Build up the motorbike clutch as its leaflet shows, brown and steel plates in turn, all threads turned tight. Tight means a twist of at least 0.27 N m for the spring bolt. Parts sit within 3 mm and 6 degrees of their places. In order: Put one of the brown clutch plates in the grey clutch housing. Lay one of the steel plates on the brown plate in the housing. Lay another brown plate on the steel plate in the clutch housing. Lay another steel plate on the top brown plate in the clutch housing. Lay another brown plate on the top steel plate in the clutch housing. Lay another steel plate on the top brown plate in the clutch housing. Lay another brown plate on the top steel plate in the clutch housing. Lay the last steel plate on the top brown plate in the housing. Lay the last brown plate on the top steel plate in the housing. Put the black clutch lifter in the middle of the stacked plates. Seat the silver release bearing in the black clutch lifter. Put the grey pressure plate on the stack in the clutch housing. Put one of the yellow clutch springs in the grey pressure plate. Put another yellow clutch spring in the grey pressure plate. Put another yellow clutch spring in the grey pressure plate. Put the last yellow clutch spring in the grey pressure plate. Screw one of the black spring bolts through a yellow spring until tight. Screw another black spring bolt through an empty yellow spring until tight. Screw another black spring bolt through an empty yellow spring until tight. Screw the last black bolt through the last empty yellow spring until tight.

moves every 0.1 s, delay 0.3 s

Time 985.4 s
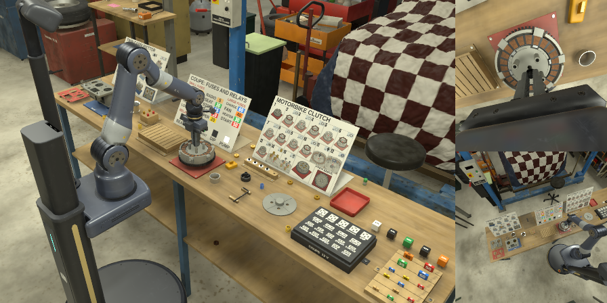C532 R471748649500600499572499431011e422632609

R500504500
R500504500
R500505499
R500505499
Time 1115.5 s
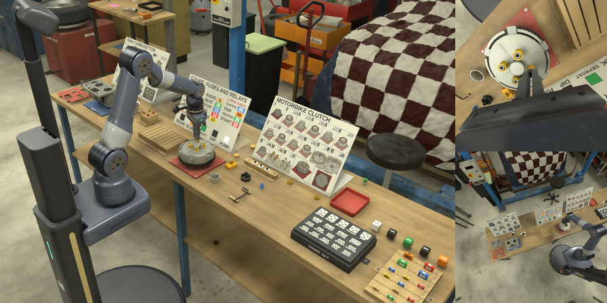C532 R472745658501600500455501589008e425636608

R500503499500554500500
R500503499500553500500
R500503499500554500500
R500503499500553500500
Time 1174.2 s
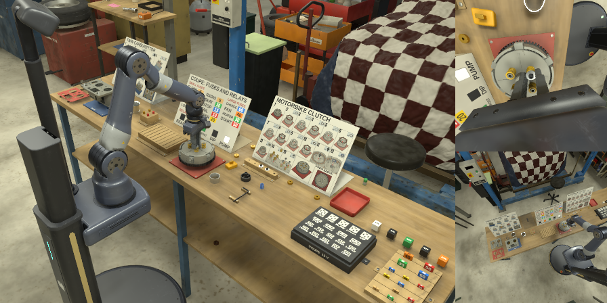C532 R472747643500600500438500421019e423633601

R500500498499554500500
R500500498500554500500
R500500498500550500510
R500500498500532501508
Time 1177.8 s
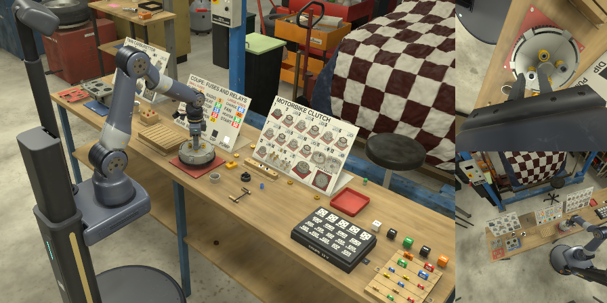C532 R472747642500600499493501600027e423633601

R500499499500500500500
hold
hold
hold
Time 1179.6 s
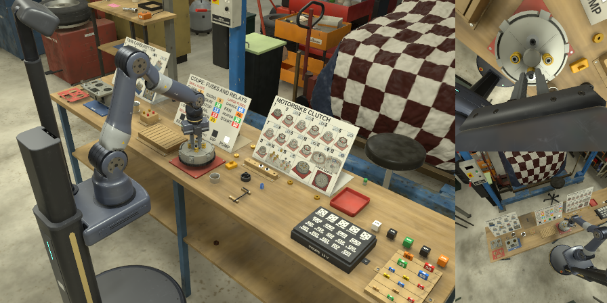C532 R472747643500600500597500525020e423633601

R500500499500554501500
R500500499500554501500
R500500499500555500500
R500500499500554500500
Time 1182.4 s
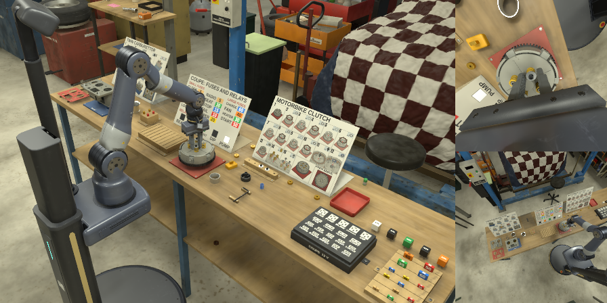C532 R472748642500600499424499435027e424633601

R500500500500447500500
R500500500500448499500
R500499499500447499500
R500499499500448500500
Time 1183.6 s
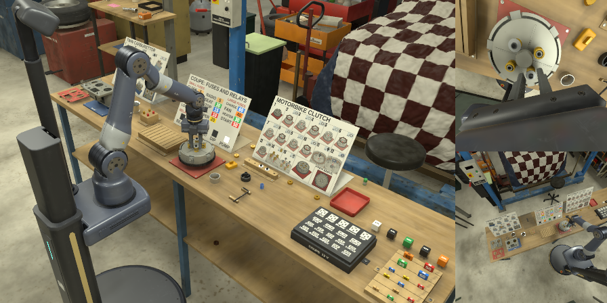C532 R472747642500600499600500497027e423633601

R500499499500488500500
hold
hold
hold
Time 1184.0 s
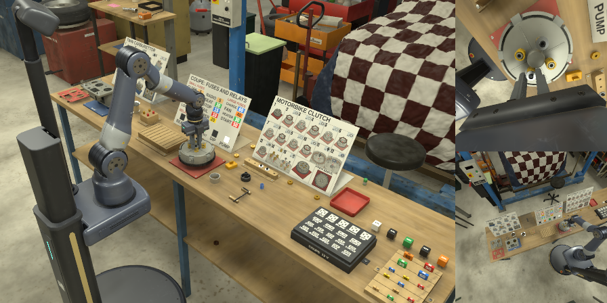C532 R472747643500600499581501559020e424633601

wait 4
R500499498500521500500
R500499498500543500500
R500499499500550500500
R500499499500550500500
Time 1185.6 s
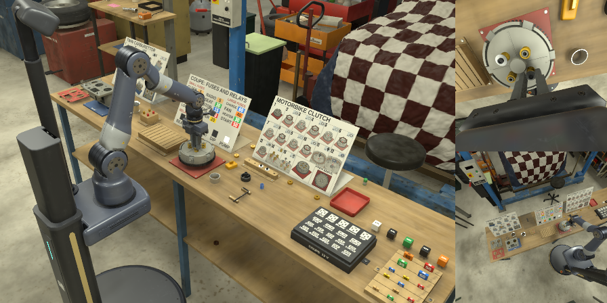C532 R472747643500600500568500427020e423633601

R500499498500541501500
R500499498500531500500
R500499498500527500500
R500499498500526500500
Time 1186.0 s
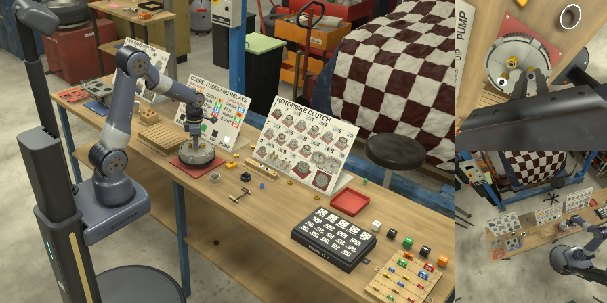C532 R472748643500600500508500400020e423633601

R500499498499526500500
R500499498499525500500
R500499499500519500500
R499499499500513500500
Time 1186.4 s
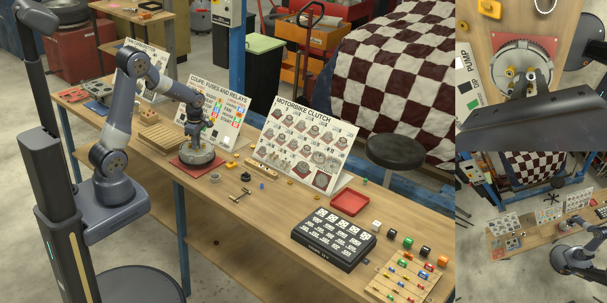C532 R472748643500600500457500410020e423633601

R499499499500510500500
R499499499500509500500
R500499499500509500500
R500499499500509500500
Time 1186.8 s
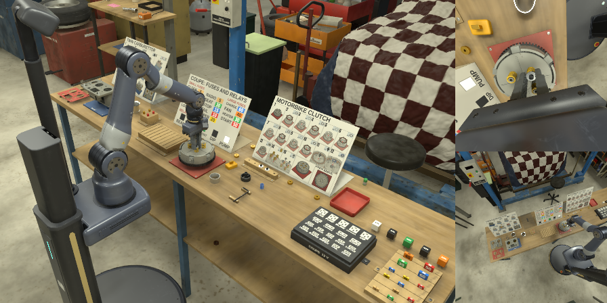C532 R472747642500600499433500426019e423633601

R500499499500499500500
hold
hold
hold
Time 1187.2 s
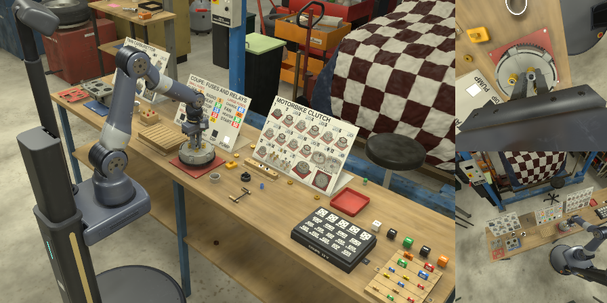C532 R472747642500600499425500434019e423633601

hold
R499499499500511500500
R499499500500523500500
R500500499500528500500
R500500499500528500500
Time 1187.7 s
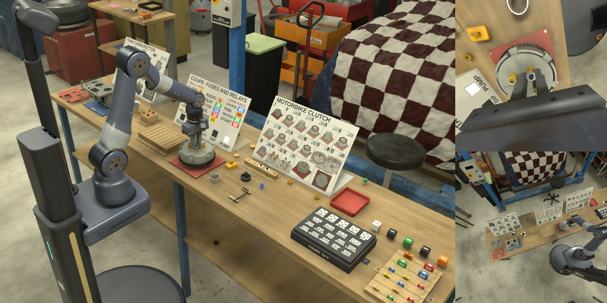C532 R472747642500600499427500432019e424633601

R500500499500528500500
R500500500500526500510
R500499500500516500508
hold
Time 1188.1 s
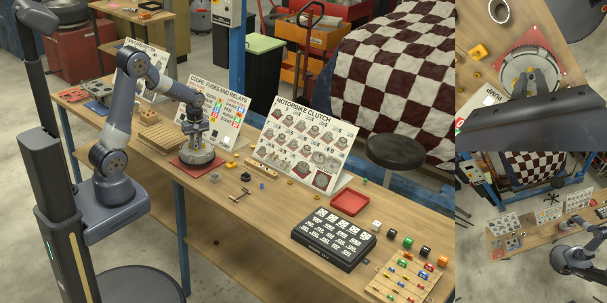C532 R472747642500600499407500464019e424633601

hold
R500500499
hold
hold
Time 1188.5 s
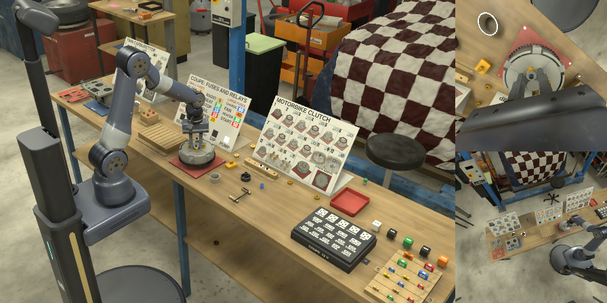C532 R472747643500600499401500487027e424633601

hold
R499487499501496500500
R500476499501490500495
R506479498500475500500
R514488498500461500500
R530495495500458500500
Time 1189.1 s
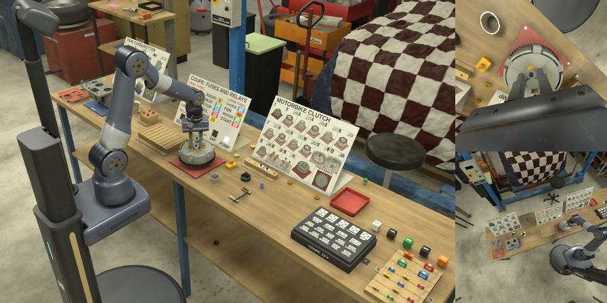C532 R472744642500600500402500483027e422632600

R546497493500460499500
R554499492500464499500
R554500492500468500500
R554500491500469500500
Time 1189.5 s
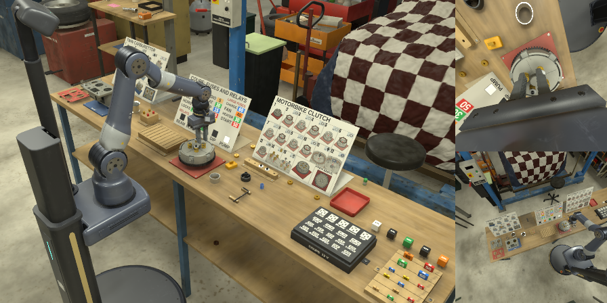C532 R482739641500600500425500434022e424632598

R553501492500469499500
R554504492500465499500
R552509492500461499500
R550515492500457499500
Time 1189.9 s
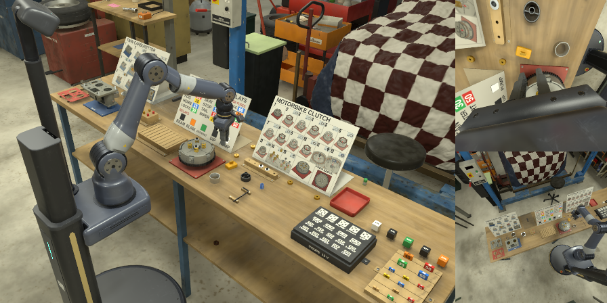C532 R506739638499600500466500406022e438639601

R547520493500454499500
R543526494500455499500
R536530495501459499500
R522531496501472499500
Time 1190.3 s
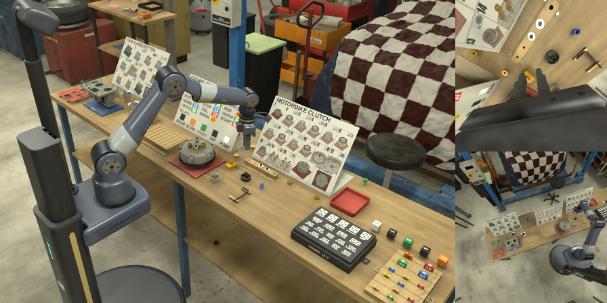C532 R529744634499600500526500404022e454652603

R510528498500486499500
R502515499500495499500
R500504500500499499500
hold
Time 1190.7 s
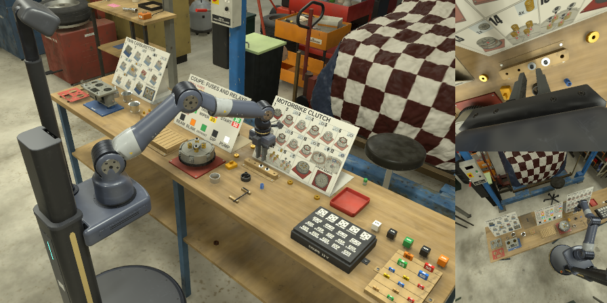C532 R542756633499600500569501428022e468667604

hold
hold
hold
hold
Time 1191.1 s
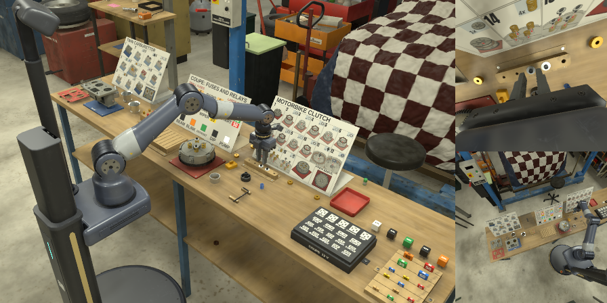C532 R543760633500600500572500431022e469670605

R498499500
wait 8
R499505499500500500492
R499510498
R499511498
R500508499
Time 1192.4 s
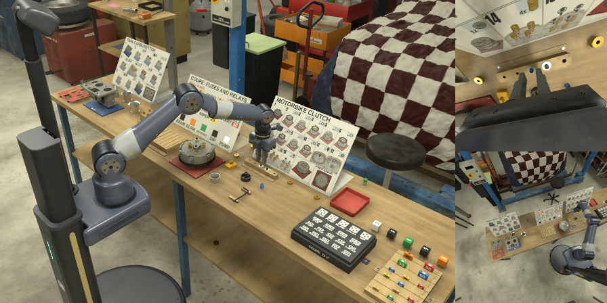C532 R542760633500600500572500430022e469669605

R499504500
hold
R499499499
hold
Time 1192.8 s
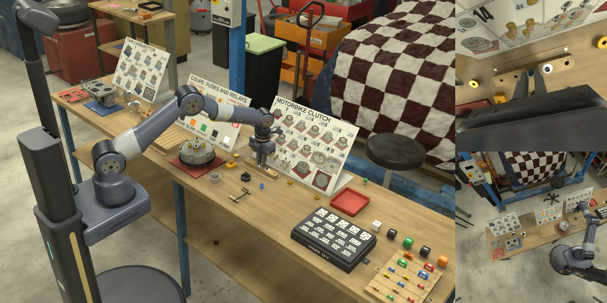C532 R542765633500600500572500430014e470671605

hold
hold
R499499500500500500486
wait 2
R499500499
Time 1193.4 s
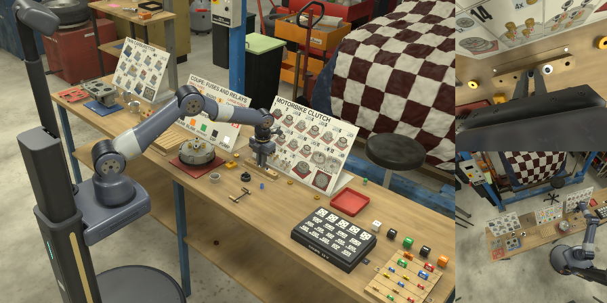C532 R542765632500600500572500430014e470671605

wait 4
R499487499
R499474499
R498465500500498499500
R495464501500495500500
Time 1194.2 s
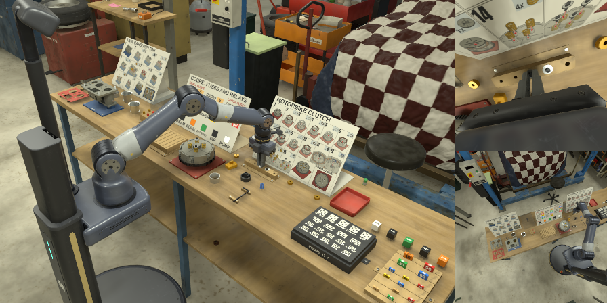C532 R542765633500600500572500431008e470671605

R486464503500484500500
R477467504500471500500
R468472506500461500500
R464477508500456500500
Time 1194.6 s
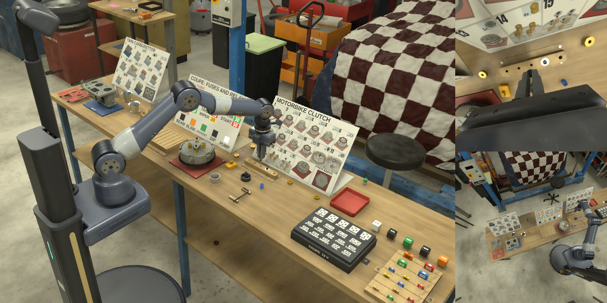C532 R542754633500600500573500432008e466665604

R460480509500454499500
R456482509499454500500
R453486509499457500500
R454491509500462500500
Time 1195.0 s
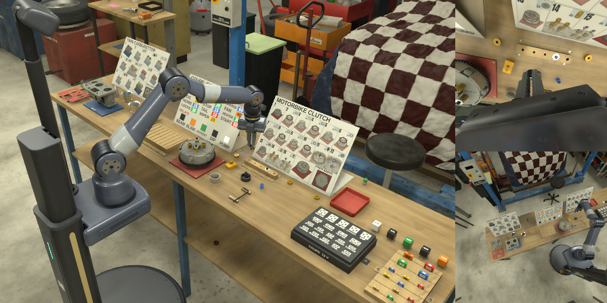C532 R529740636500600500598500482008e455653603

R460495508500469500500
R466498507500476501500
R465499507500476501500
R460500508500471500500
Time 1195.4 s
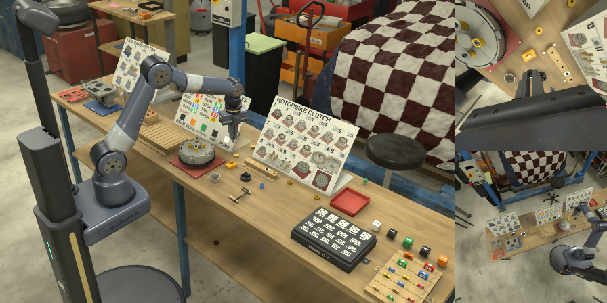C532 R510734640501600500589499545008e441641602

R456501510500463500500
R454502510500457500500
R456503509500454500500
R460503508500454500500
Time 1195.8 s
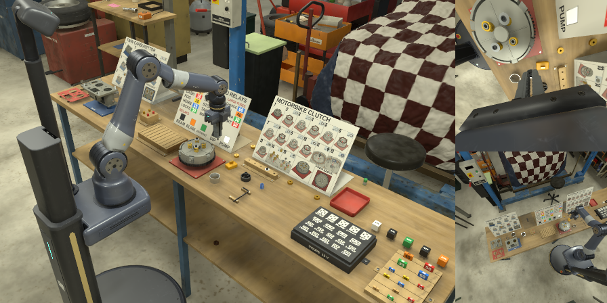C532 R493733643501600500564500577008e431636601

R465503507500456501500
R469504506500460501500
R478510504500471500500
R487515502500483500500
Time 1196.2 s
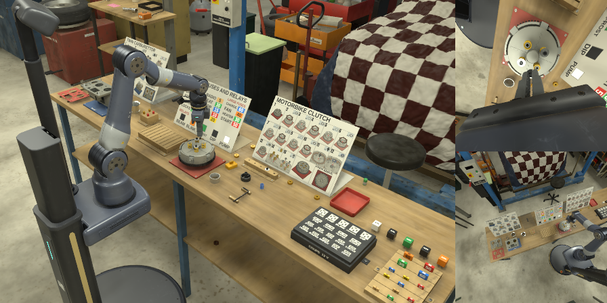C532 R476735647501600499509501600008e420631599

R495511500500492500500
R499503500
hold
hold
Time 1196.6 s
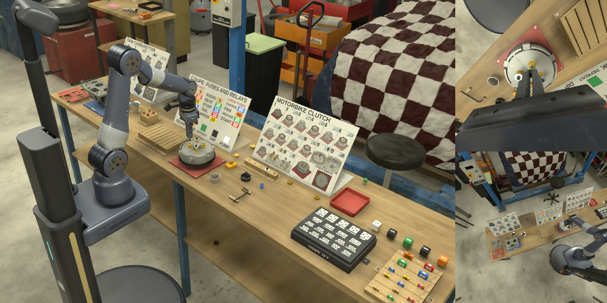C532 R464739650501600499457501590008e417631600

hold
hold
R501500499
hold
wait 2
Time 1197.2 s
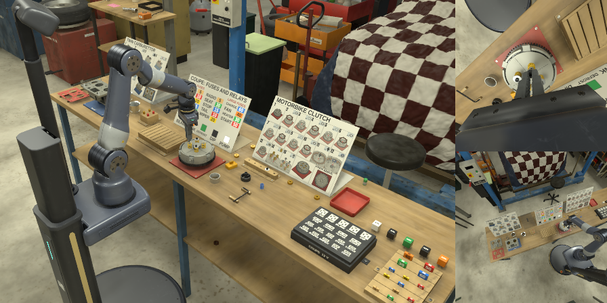C532 R464740650501600499455501589008e417631600

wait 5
R500500499
R501502500
R501504500
R500504500
R500504499
R500504499
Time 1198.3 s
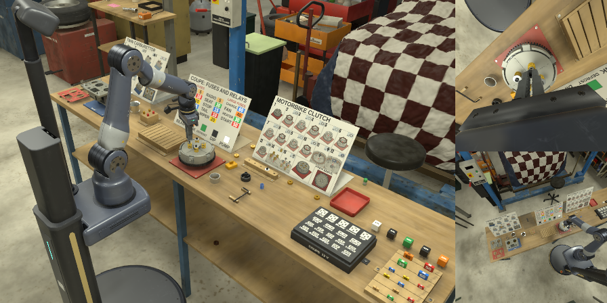C532 R464741650501600499455501589008e418631600

R500505499
R500505499
R500504499500500500500
R500504499
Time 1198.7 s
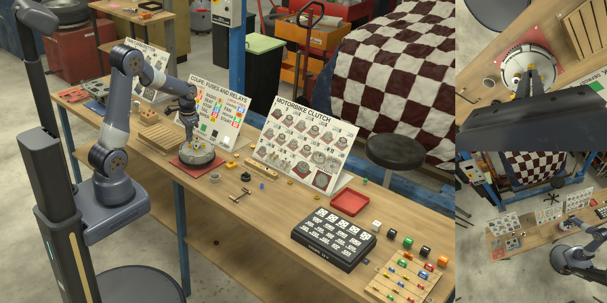C532 R464743650501600499455501589008e419631601

R501503499
R500500499
hold
hold
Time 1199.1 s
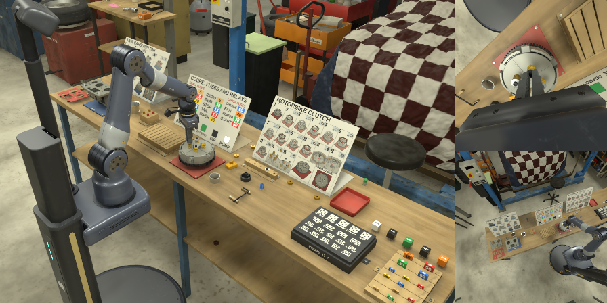C532 R464744650500600499455501589008e419632602

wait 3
R501500499500504500500
R501500498500523500500
R501500498500543500500
R501500499500551500500
R501500499500553500500
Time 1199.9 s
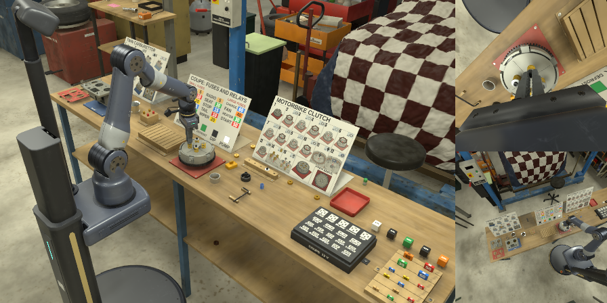C532 R464744650500600499461501592008e419632602

R501500499500553500500
R501501499500553500500
R501501499500553500500
R501501499500554500500
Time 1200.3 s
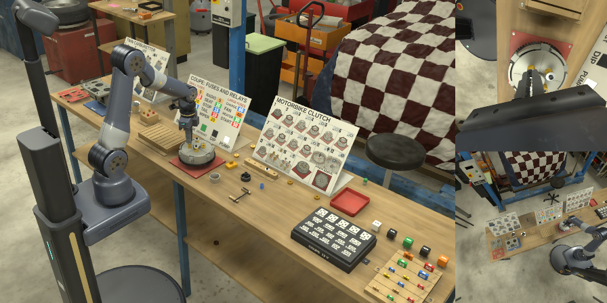C532 R464745650500600499536501593008e419632602

R501501499500553500500
R501501499500554500500
R501501499500554500500
R501501499500553500500
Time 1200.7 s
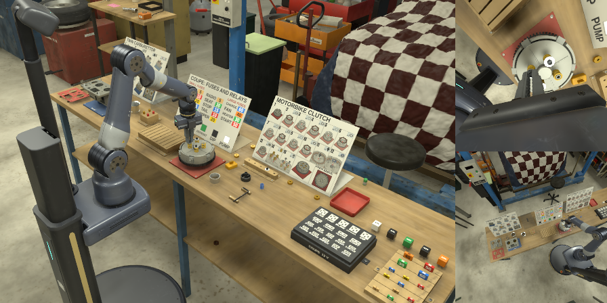C532 R464745650500600499592500538008e419632602

R501501499500554500500
R501501499500553500500
R501501499500554500500
R501501499500554500500
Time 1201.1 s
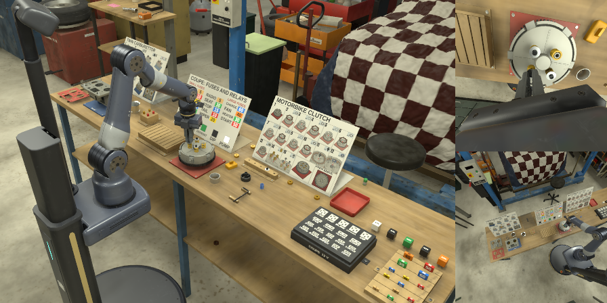C532 R464745650500600499595500469008e419632602

R501501499500553500500
R501501499500553500500
R501501499500553500500
R502501499500554500500
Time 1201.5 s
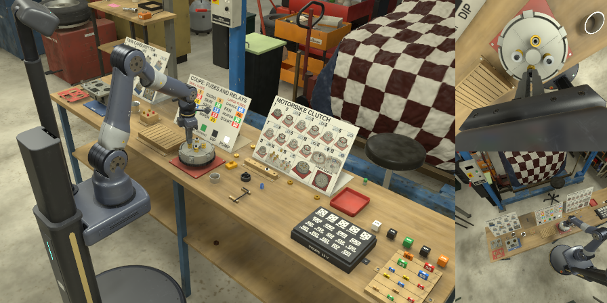C532 R464745650500600499533499406008e419632602

R502501498500553500500
R501501498500554499500
R501501498499554499500
R501501498500553500500
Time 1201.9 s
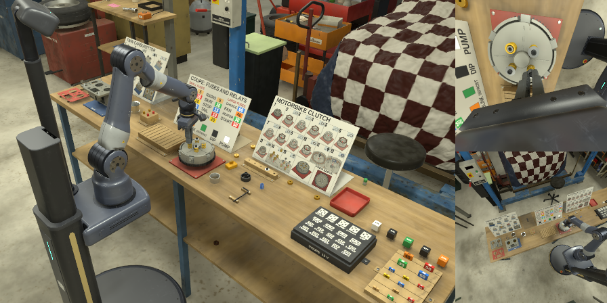C532 R464745650500600499455499411008e420632602

R501501498500553500500
R501501498500553500500
R501501498499554500500
R501501498499550500519
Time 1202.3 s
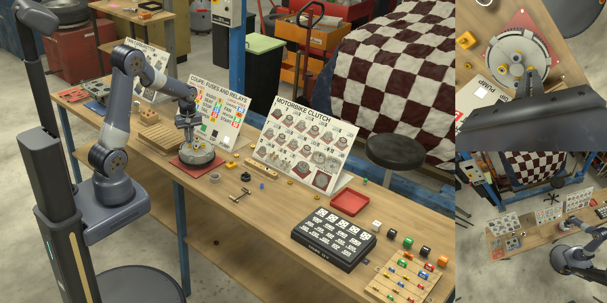C532 R464745650500600500408500462008e419632602

R501500498500531500500
R501500499500509499500
R500499500500481499500
R500499499500457500500
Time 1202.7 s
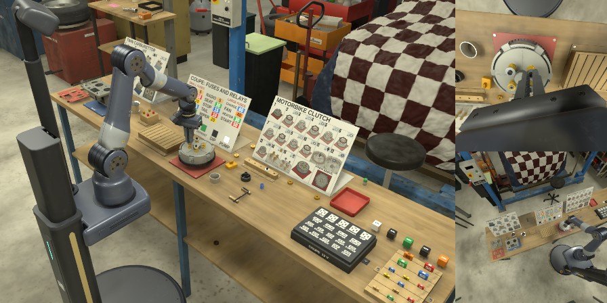C532 R464745650500600499410500544014e420632602

R500500499500447500500
R500500499500446500500
R500500499500446500500
R500499499500446500500
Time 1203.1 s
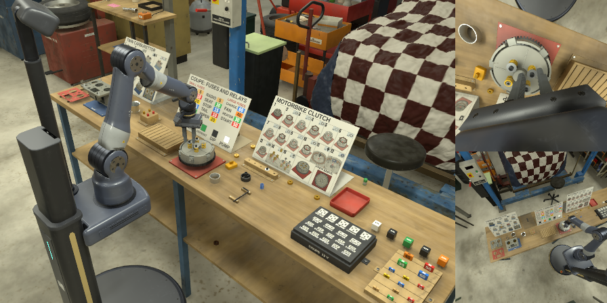C532 R465745650500600499400500506027e419632602

R500500500500446500500
R500500500500446500500
R500500499500446500500
R500500499500447500500
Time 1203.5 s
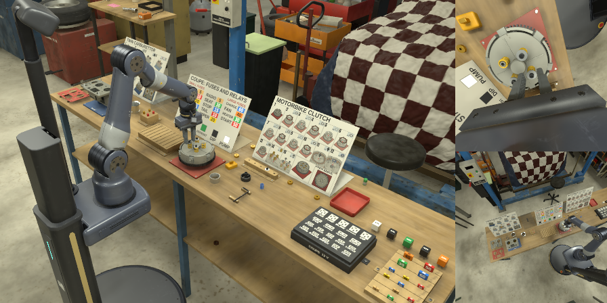C532 R464745650500600499428500431027e420632602

R500501499500446500500
R500501499500446500500
R499501499500445500500
R499501500500446500500
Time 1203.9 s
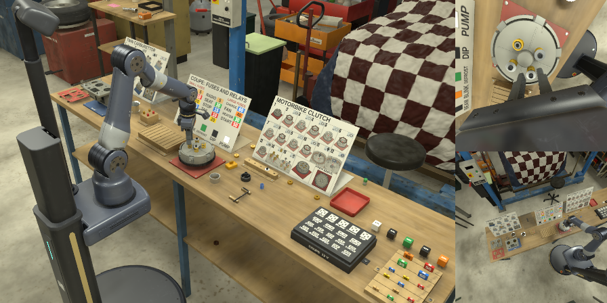C532 R465745650500600499501499400027e420632602

R500500500500446500500
R500500499500446500500
R500501499500446500500
R500501499500446500500
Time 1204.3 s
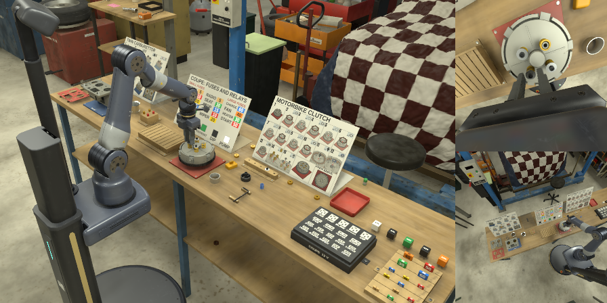C532 R464746650500600499575500434027e420632603

R500500499500446499500
R500500499500445499500
R500500500500445500500
R500501500500446500500
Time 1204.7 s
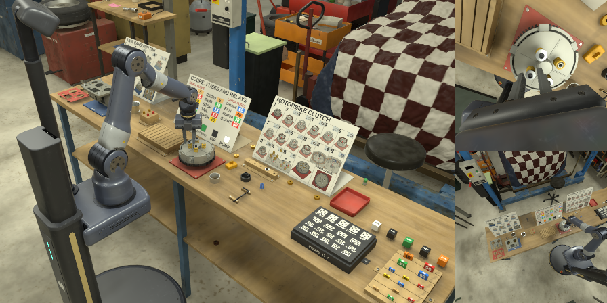C532 R464746650500600499600500510027e420632603

R500500499500446500500
R500500499500445500500
R500499499500445500500
R500499499500446500500
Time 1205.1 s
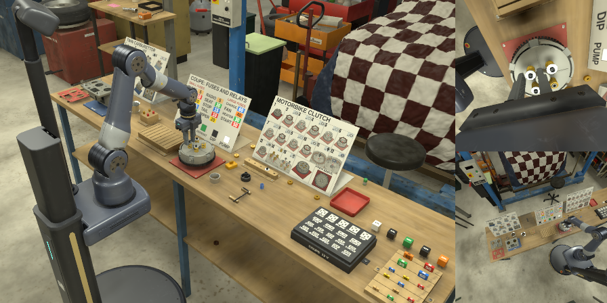C532 R464747650500600499560500580027e420632603

R500499499500446500500
R500500499500450500473
R500500499500468500500
R500500500500487500500
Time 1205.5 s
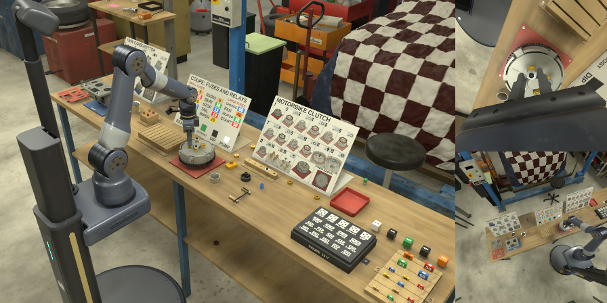C532 R464746650500600499481501598027e420632603

hold
hold
hold
hold
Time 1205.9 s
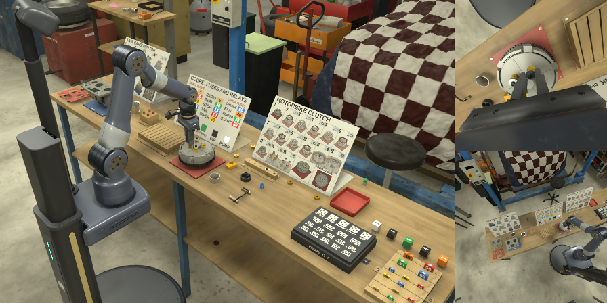C532 R464746651500600499444501583019e420633603

R500500498500523500500
R500500498500546500500
R500500498500555500500
R500500498500555500500
R500500498500554500500
R500500499500555500500
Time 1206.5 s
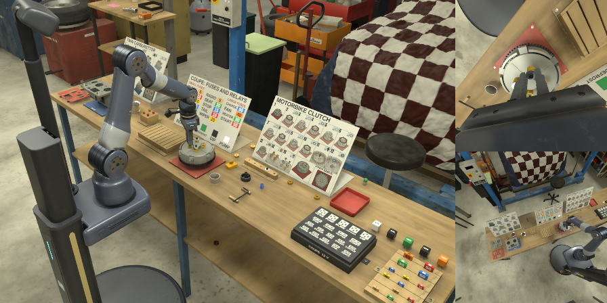C532 R464746650500600499475501597019e420633603

R500500499500555500500
R500500499500554500500
R501500499500554500500
R501500499500554500500
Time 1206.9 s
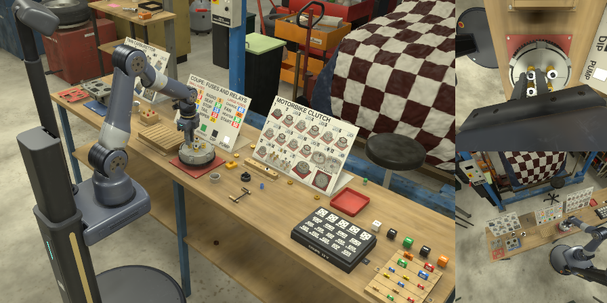C532 R464746650500600499555501584019e420633603

R501500499500555499500
R501500499500554499500
R501500500500554500500
R501500499500555500500
